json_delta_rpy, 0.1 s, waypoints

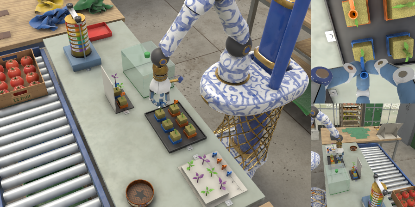R 433 -8 100, -2 1 -100, 63 77 -1, 3, tips 0 -9 146, 9 5 147, -8 4 146. Base. Camera 909 907 1105, -32 -64 -70, -90 44 0

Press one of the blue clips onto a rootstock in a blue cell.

{"arm": {"position": {"x": 0.2, "y": 0.1, "z": -6.2}, "rotation": {"roll": -0.1, "pitch": -0.1, "yaw": -0.3}, "grip": 0.00, "thumb": {"thumb_x": 0.0, "thumb_y": 11.2, "thumb_z": -6.1}, "index": {"index_x": -16.3, "index_y": -10.6, "index_z": -11.0}, "middle": {"middle_x": 15.3, "middle_y": -7.0, "middle_z": -9.1}}, "base": {"forward": -0.1, "left": 0.5, "turn_left": 0.0}}
